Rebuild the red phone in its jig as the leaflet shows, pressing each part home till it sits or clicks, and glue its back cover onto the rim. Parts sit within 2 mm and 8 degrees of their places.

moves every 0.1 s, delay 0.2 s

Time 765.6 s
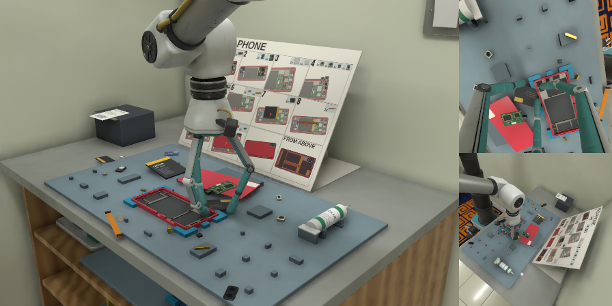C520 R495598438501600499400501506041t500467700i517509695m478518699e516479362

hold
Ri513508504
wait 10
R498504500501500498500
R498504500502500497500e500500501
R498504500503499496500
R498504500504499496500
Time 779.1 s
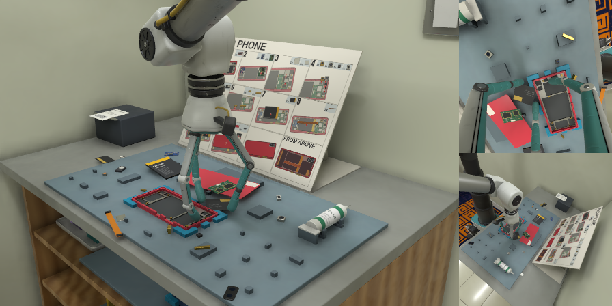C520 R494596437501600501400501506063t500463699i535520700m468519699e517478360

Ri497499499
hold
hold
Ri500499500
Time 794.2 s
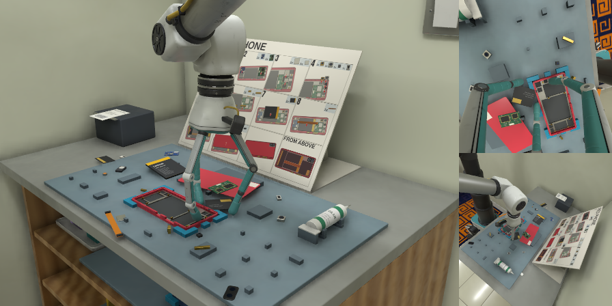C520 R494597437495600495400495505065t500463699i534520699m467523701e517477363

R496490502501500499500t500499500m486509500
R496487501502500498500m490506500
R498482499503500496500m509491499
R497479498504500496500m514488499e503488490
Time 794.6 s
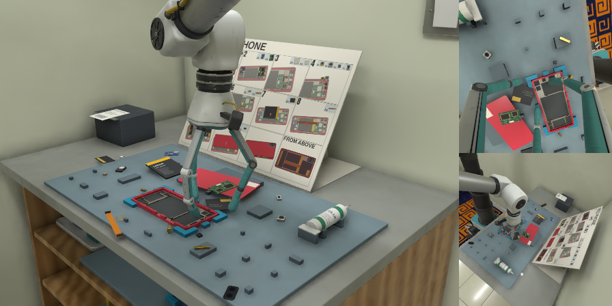C520 R493595437495600495400495505078t500461699i534520699m452533701e517476363

R498481498503500496500m512490499e502491493
R498485498502500497500e502491495
R498492499501500498500m502498500e501496498
Re500500500
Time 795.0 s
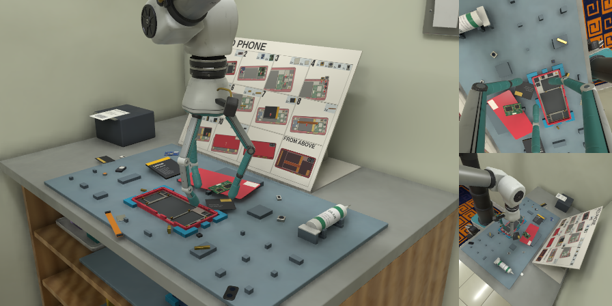C520 R494588437499600499400499505068t500460700i534520699m464522700e518473359

hold
hold
hold
hold
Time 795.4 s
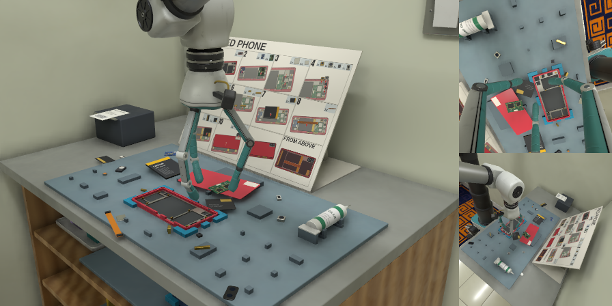C520 R494586437500600500400500505066t500460700i534520699m466520700e518472358

Rt500492502i507504502m493504502
Rt500473504i523513504m477513504
Rt500459502i538522502m462522502
Rt500461498i539522497m462522497
Rt500472496i525514496m475514496
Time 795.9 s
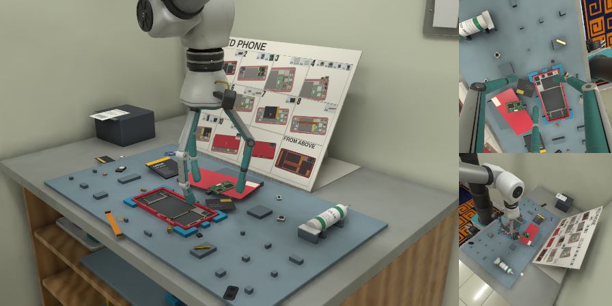C520 R494586437500600500400500505106t500440703i551529703m449530704e518472358

Rm489506497
hold
hold
R496501508t500503500i498499500m502499500
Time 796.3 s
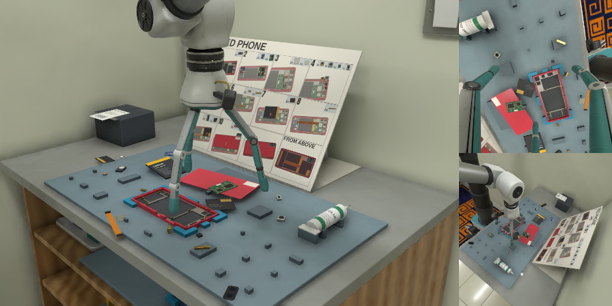C520 R494586437500600500400500505175t500404700i583548700m417548700e518472358

R493501518t500508500i493496500m507496500
R487502536t500512500i490495500m510494500
R482503550500499500500t500511500i490495500m509495500
R479504560t500511500i491495500m509495500e488508563
R478504565t500511500i491495500m509495500
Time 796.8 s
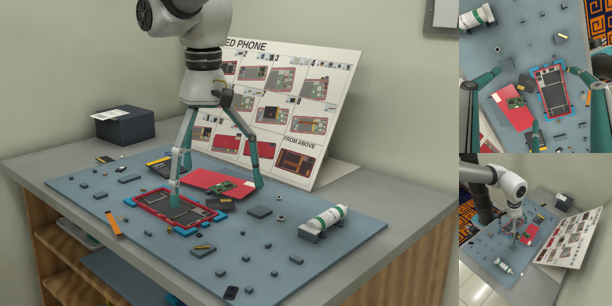C520 R492586442500600500400500505162t500413700i576544700m424544700e517473363

R477503567t500511500i491495500m509495500
R477503567t500511500i491495500m509495500
R476503567501499500500t500511500i491494500m509494500
R477504567t500511500i491494500m509494500
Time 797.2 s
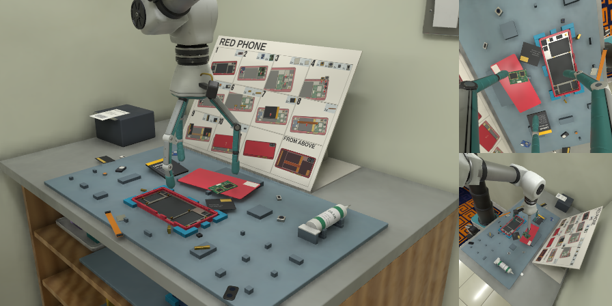C520 R486588463500600499400500504134t500428700i564537700m436537700e513476384

R477504567t500511500i491494500m509494500e462510561
R477503567t500511500i490495500m510495500
R477503566501499499500t500511500i490495500m510495500
R478503564t500512498i490495500m510495500
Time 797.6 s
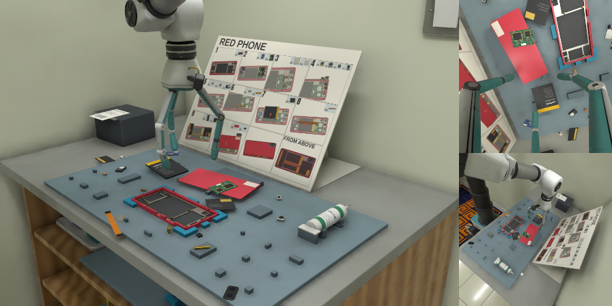C520 R478589485500600500400500503105t500443700i552529700m448530700e503479404

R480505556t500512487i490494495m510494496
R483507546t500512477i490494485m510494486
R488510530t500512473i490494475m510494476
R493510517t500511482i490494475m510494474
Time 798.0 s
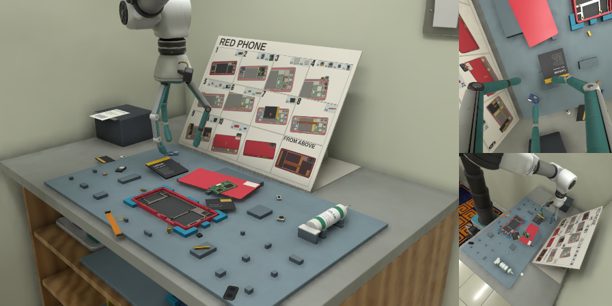C520 R471590507500600500400500502074t500460695i538522698m461523699e487482422

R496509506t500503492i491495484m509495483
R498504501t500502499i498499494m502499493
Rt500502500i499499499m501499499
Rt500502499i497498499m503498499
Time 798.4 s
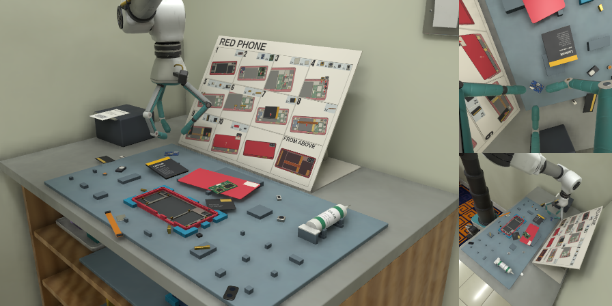C520 R468593515500600500400500502041t500473668i523514669m476514669e477486428

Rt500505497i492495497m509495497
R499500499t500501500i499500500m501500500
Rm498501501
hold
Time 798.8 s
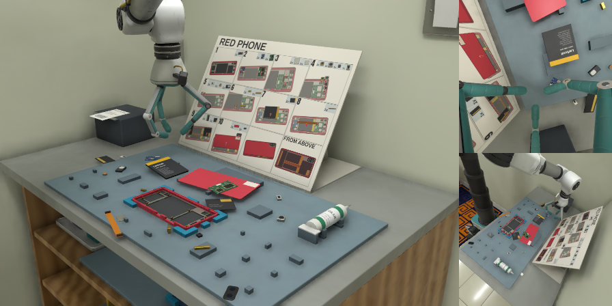C520 R468594515500600500400500502033t500476666i519511667m481511667e477486428

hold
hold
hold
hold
